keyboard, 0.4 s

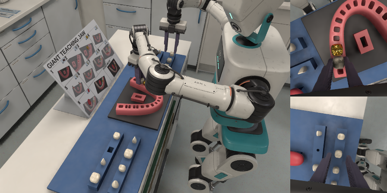R 141 683 1051, -1 100 0, 95 1 -32, 41. L -20 727 852, 0 100 0, -55 0 -83, 30. Base. Camera 799, 0 70 71, 100 0 0

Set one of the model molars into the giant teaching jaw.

L> z11
